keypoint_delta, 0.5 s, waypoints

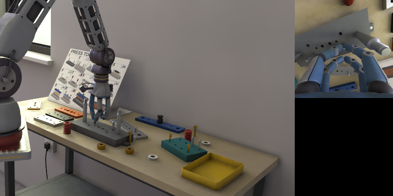R -164 448 1380, -1 100 1, -56 -1 83, 4, tips 18 -9 147, 18 10 147, -18 6 146, -18 -6 146. Camera 1308, 2 25 97, 100 -8 0

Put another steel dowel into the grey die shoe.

R500499500503499496498499504t500498500i500502500m500502500r500498500
